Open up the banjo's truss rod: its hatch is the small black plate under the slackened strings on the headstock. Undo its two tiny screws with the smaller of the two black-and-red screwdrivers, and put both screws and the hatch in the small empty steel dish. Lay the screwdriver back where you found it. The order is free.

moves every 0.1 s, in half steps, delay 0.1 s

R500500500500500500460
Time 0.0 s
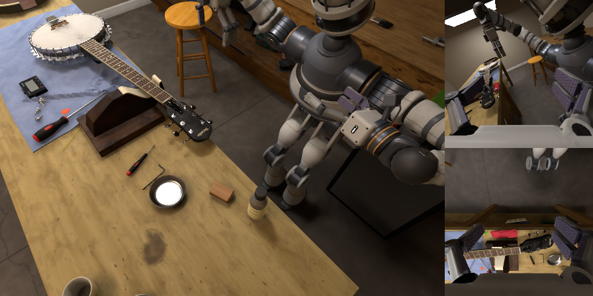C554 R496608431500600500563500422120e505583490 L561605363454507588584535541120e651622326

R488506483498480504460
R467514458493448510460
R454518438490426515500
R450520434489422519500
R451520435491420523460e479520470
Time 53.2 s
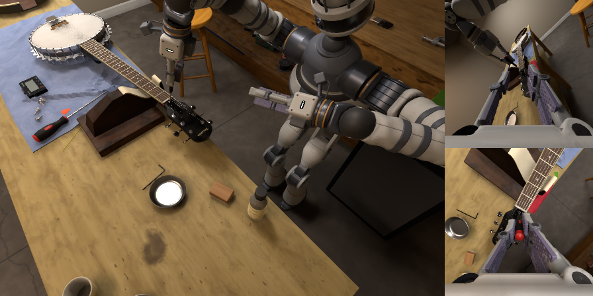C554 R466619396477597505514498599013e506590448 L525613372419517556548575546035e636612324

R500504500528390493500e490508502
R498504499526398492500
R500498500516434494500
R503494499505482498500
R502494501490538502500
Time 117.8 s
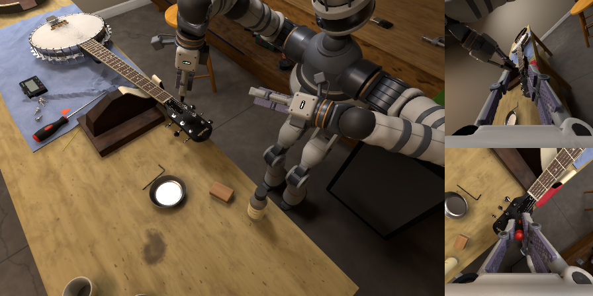C554 R475621388477597506493493599013e509591443 L524613372419517556547575546035e636612324

R498504499526390492500
R498504499526390492500
R500504500523398493500
R500498500515434496500
R500494500
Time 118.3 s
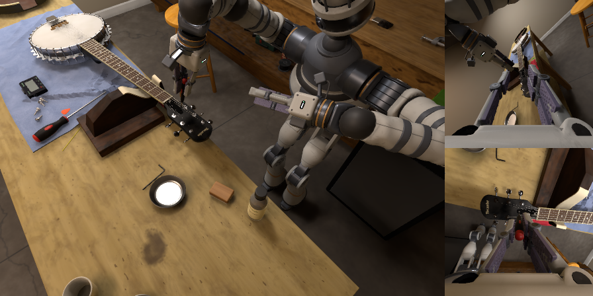C554 R475621387477597506417478551013e509592442 L525613372419517556547575546035e636612324

R501492498
R503496499
hold
hold
R511500492507500512500 L532496465500494487500
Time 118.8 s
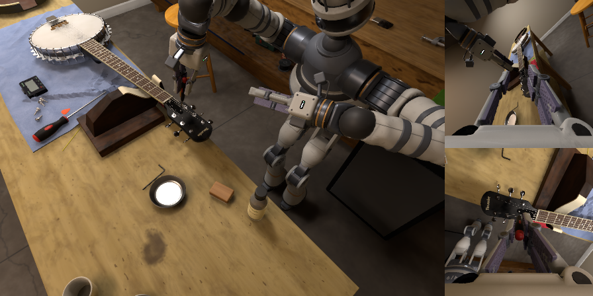C554 R475620387478597506414478546013e509592442 L524613372419517556548575546035e636612324

R525500485514500527500 L565490429501486474500
R535502483517502535500e519490487 L584486412502482468500e574510518
R532508484516502532500e520494485 L581490415501482465500e554524512
R526514483517502530500e531492482 L565494416500482462500e528524507
R525516485517502530500e538490476 L553496421501482461500e505512498
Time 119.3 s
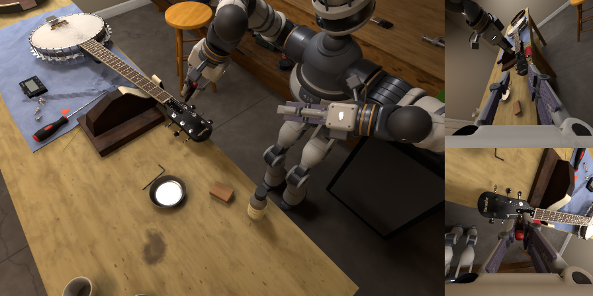C554 R481620384457589516422455544013e514590439 L540611356418533547556564553035e651614328

R527516486516502532500 L539498428501480461500e487496496
R526522488516502532500 L522502435501480461500e475480497
R521528488517502530500 L511506439501480461500e466472497
R520528490516502532500 L511504436499480460500
R520532492516500532500 L512504437499480460500
